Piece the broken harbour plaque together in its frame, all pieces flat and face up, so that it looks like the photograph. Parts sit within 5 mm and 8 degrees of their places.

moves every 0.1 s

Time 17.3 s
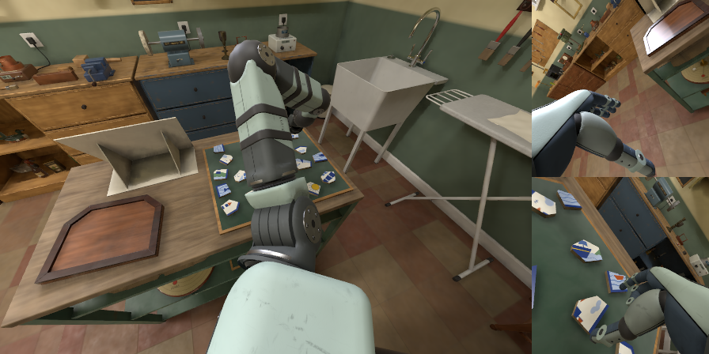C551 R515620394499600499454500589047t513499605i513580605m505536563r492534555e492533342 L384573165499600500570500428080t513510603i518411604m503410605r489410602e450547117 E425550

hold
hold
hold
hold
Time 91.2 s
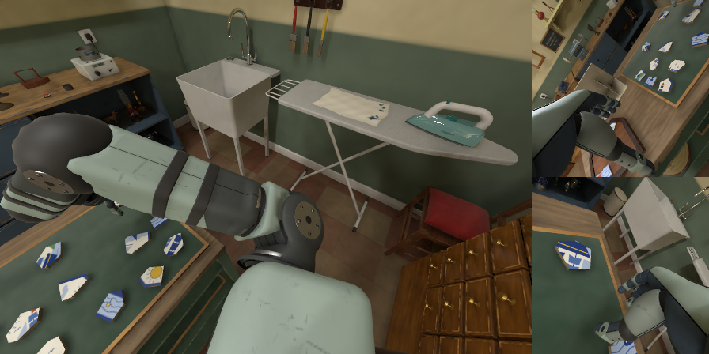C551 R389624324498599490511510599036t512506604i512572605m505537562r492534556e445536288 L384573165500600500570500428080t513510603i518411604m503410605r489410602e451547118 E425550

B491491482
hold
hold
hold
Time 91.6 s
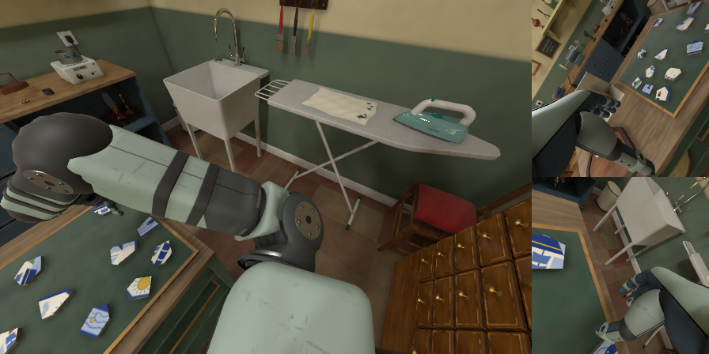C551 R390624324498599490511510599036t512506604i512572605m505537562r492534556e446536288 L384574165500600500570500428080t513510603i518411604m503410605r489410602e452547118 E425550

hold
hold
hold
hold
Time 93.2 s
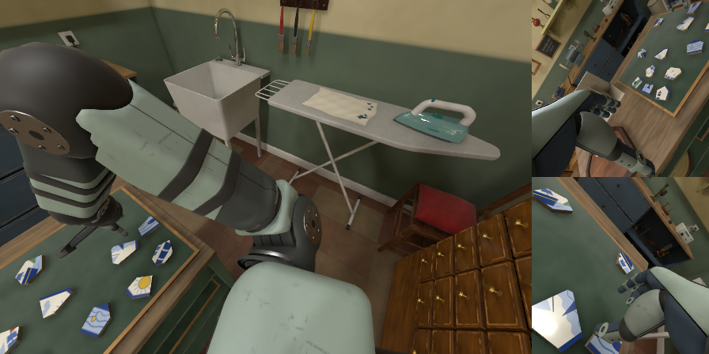C551 R393624305499600495422503562037t512506604i512573605m505537562r492534556e459520288 L385574165500600500570500428080t513510603i518411604m503410605r489410602e452547118 E425550

R509501478501463502500i500501500
R509501478501463501500
R510501478501462501500t500499500
R511500479501462501500
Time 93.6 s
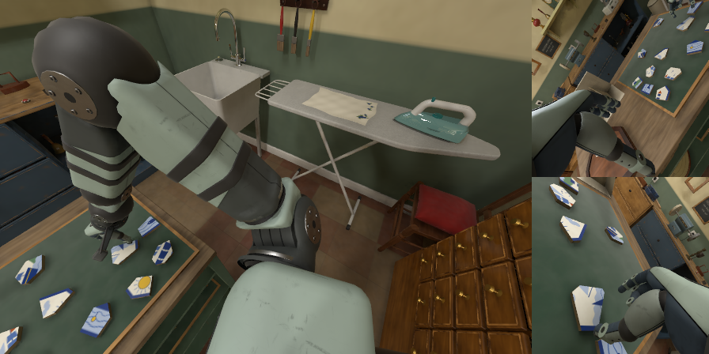C551 R397624294499600497400499503038t512505604i512574605m505537562r492534556e463518297 L385574165500600500570500428080t513510603i518411604m503410605r489410602e452547118 E425550

R512501480501462501500
R513501480501463501500
R514501480501463501500i500501500
R515501481501462501500
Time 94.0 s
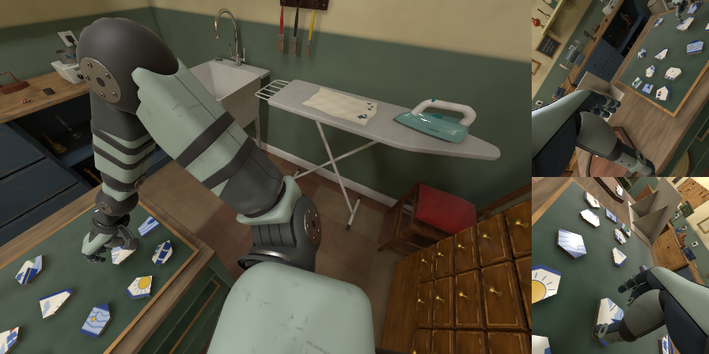C551 R402624285499600498414498449038t512504604i512574605m505537562r492534556e464520305 L385574165500600500570500428080t513510603i518411604m503410605r489410602e452547118 E425550

R515501481501462500500t500499500
R516501481502463500500
R517501482502463501500i500501500
R518501482501463500500
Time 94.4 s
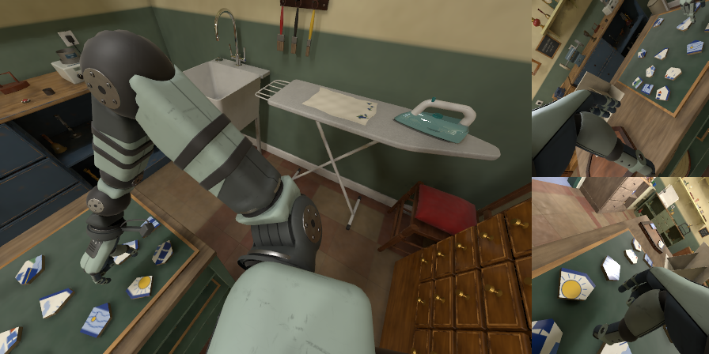C551 R408624278500600499449499414039t512504604i512575605m505537562r492534556e461523305 L385574165500600500570500428080t513510603i518411604m503410605r489410602e452547118 E425550

R518502483501464500500
R516505485501468500500
R513509488501474500500
R509513492500483499500
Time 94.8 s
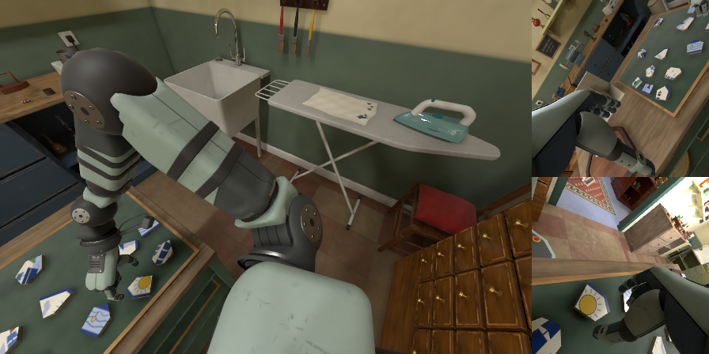C551 R416626271499600500503500400040t512503604i512575605m505537562r492534556e456526301 L385574165500600500570500428080t513510603i518411604m503410605r489410602e452547118 E425550

R505514496500491499500
R502509498
hold
R501501500
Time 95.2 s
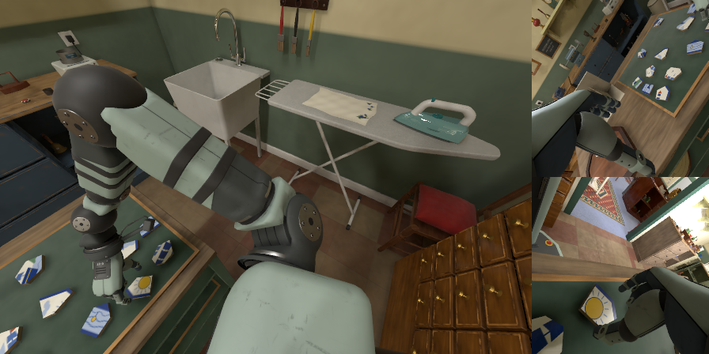C551 R417630269500600500511500401040t512503604i512575605m505537562r492534556e454529300 L385574165500600500570500428080t513510603i518411604m503410605r489410602e452547118 E425550

hold
R501502500
R502505498500499500500
R503509497500498500500
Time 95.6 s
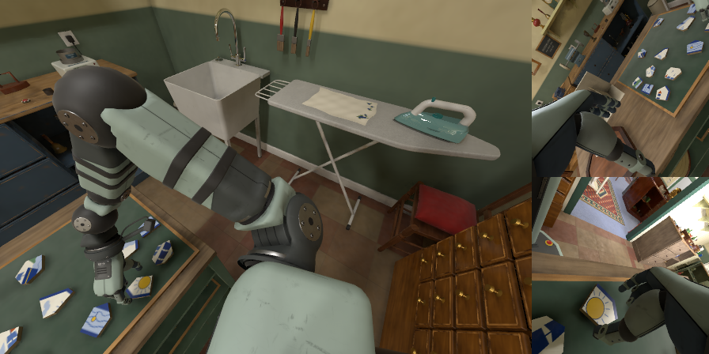C551 R417631269500600500511500401040t512503604i512575605m505537562r492534556e453529299 L385574165500600500570500428080t513510603i518411604m503410605r489410602e452547118 E425550

R502514498
R501517500500499500500t500501500i500499500
R501513500t501504500i501497500
R501507500t501508500i501493500m500500498r500500498
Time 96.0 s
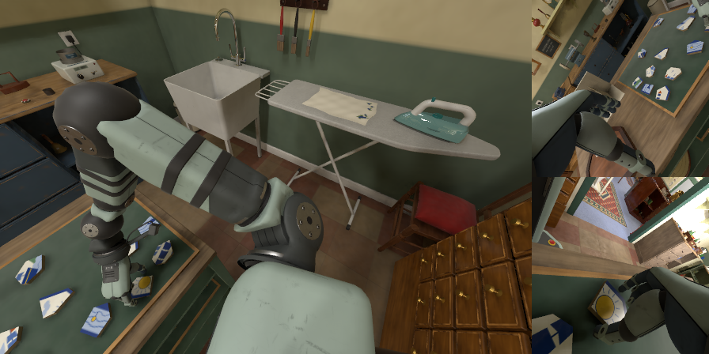C551 R417636269501600500513500401039t513504604i512574605m505537562r492534556e450533299 L385574165500600500570500428080t513510603i518411604m503410605r489410602e452547118 E425550

Rt500501500i500499500m499500500r499500500
Rt500497500i500502500m500500501r500500501
R501501499t499500500i500499500m500500501r500500501
Rt500504500i500496500
hold
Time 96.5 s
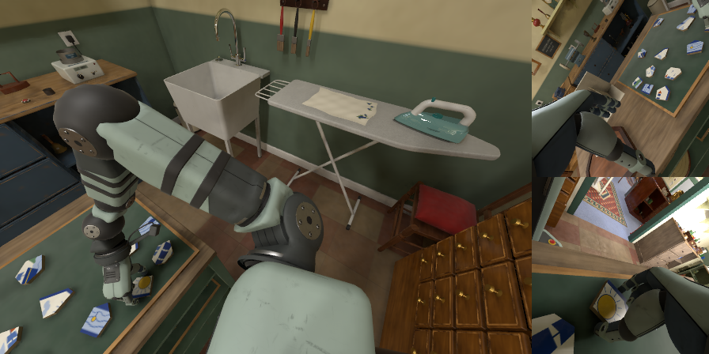C551 R417637269501600500513500401034t513508604i513571606m505537562r492534556e450533299 L385574165500600500570500428080t513510603i518411604m503410605r489410602e452547118 E425550

Rt500505500i500495500
Rt500504500
Rt500502500i500498500
Rt500507499i500494499m500500498r500500498
Rt501511499i501489499m500500497
Rr500500497
Rt500512499i501488499m500500497
Rr500500498
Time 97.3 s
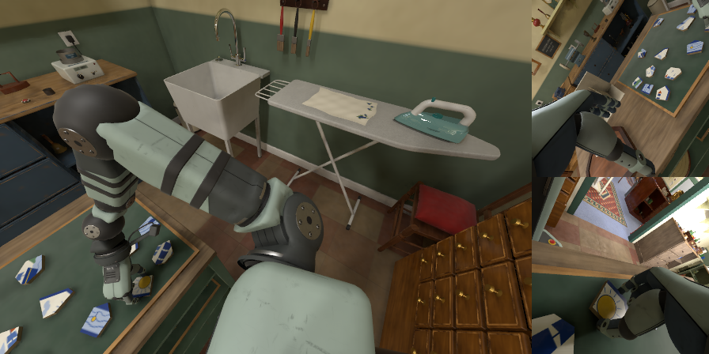C551 R417637269501600500513500401028t513512605i513567605m505537559r492534553e450533299 L385574165500600500570500428080t513510603i518411604m503410605r489410602e452547118 E425550

Ri501488498m500500497r500500498
Rr500500498
hold
Rt501513498m500500498r500500498
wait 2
Rm500500498r500501498
R501501499
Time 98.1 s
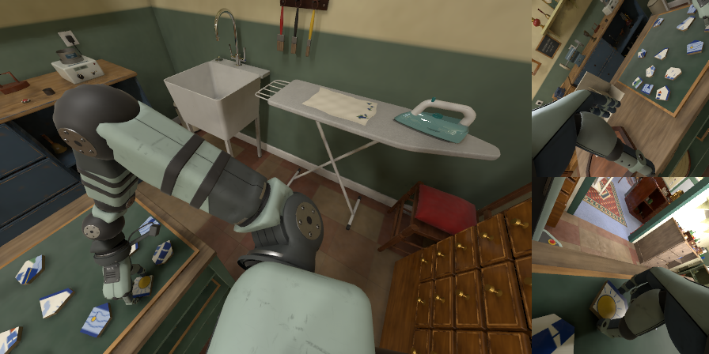C551 R417637269501600500513500401027t513512604i513567605m505537555r492534549e450533299 L385574165500600500570500428080t513510603i518411604m503410605r489410602e452547118 E425550

hold
hold
R500494499m500501499r500501499
R500486499
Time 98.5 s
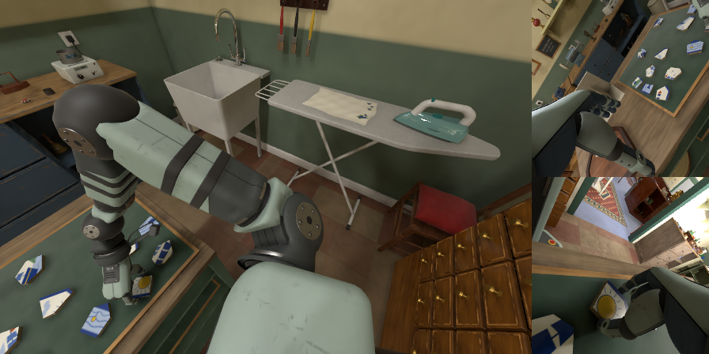C551 R417636268501600500513500401028t513512604i513567605m505537553r492535547e450533299 L385574165500600500570500428080t513510603i518411604m503410605r489410602e452547118 E425550

R501478499
R502474500500500499500
R501477500
R501484499
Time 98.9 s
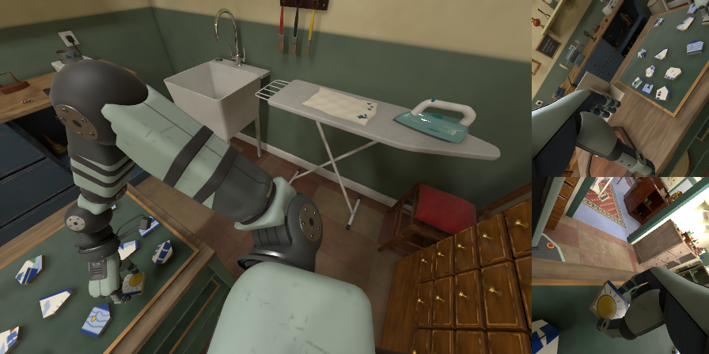C551 R417626269501600500513500401028t513512604i513567605m505538552r492536547e455527299 L385574165500600500570500428080t513510603i518411604m503410605r489410602e452547118 E425550

R501492499
hold
hold
hold
B500501500
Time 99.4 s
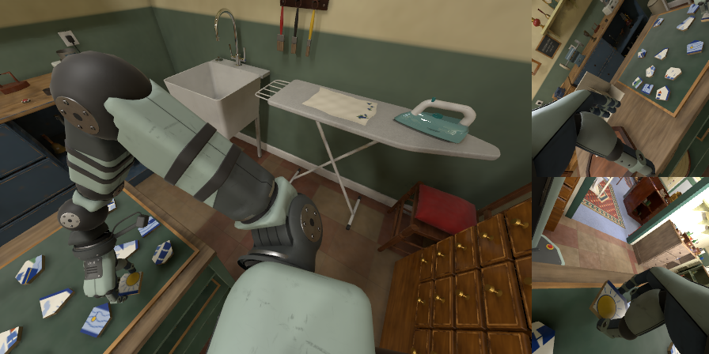C551 R417624268501600500513500401028t513512604i513567605m505538552r492536547e456525299 L385574165500600500570500428080t513510603i518411604m503410605r489410602e452547118 E425550

B501505499
B502510497
B503516496
B504521494
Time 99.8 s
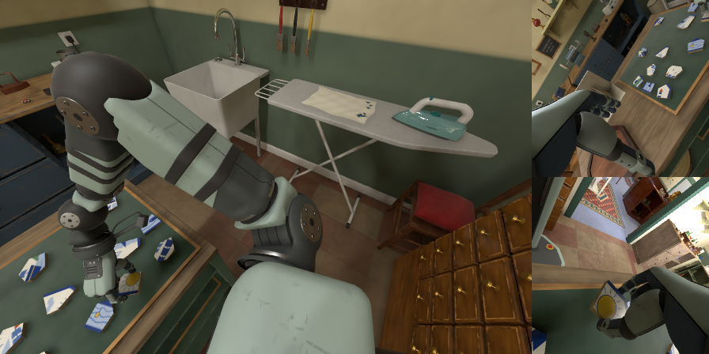C551 R417624268501600500513500401028t513512604i513567605m505538552r492536547e456526299 L384574165500600500570500428080t513510603i518411604m503410605r489410602e452547118 E425550

B504526493
B505530492
B506535491
B507539489
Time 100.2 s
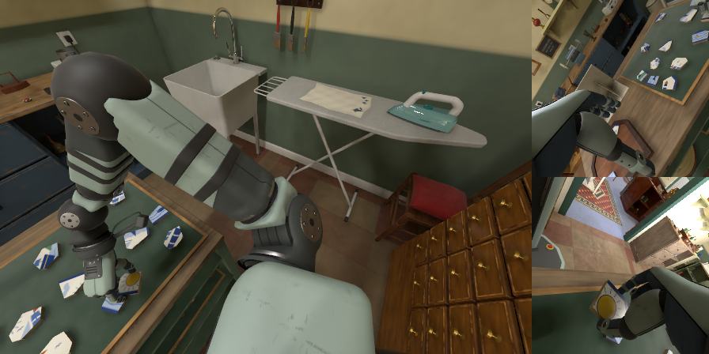C551 R417624268501600500513500401028t513512604i513567605m505538552r492536547e456526299 L384574165500600500570500428080t513510603i518411604m503410605r489410602e451547118 E425550

B508544488
B509547488
B510551487
B510554486
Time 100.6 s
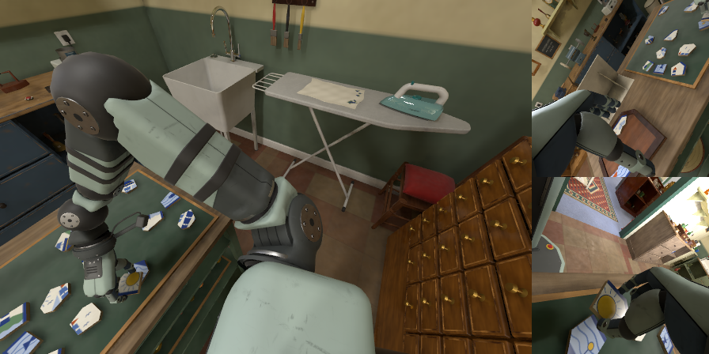C551 R417624269501600500513500401028t513512604i513567605m505538552r492536547e456526299 L384574165500600500570500428080t513510603i518411604m503410605r489410602e452547118 E425550

B510557485
B511559484
B512561484
B512562483
